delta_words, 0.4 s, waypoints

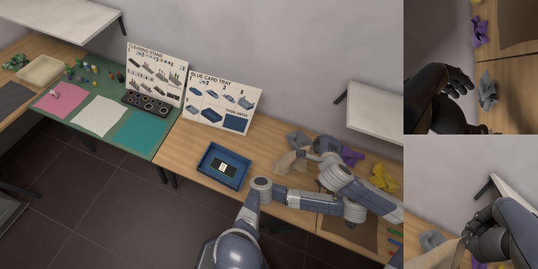R 495 660 342, 20 91 36, 44 -41 80, 0, tips 16 48 121, 22 56 126, 5 49 123, -12 49 122, -27 51 109. L 595 806 254, -24 77 59, -93 -1 -37, 59, tips 15 -10 125, 21 -84 125, 4 -84 125, -13 -84 122, -28 -87 109. Base. Camera 1004, 4 86 50, 100 -5 0

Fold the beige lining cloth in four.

R right 0t501509496i499488495m500499499l500501500 L left 7 down 10 away 10 ccw 2 close 8t500495500i500504500m500503500r500504500l500505500 B500500500
